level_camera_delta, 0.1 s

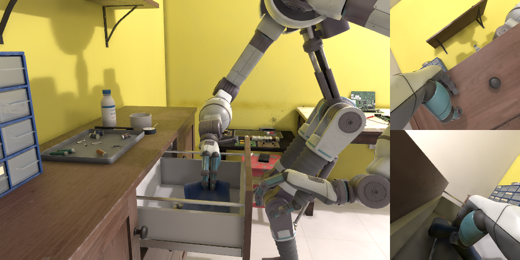R 49 431 898, -6 86 -50, -15 -50 -85, 4, tips 20 39 154, 30 62 155, 6 65 155. L 198 409 721, -70 70 11, 69 71 -12, 35, tips 21 -30 153, 30 -86 155, 6 -86 154. Camera 520, 0 26 97, 100 1 0

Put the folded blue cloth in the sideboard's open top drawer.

R500514505509500499496t503521494i499491496m500495497 L500500500500500500501t500500500i500500500m500501500
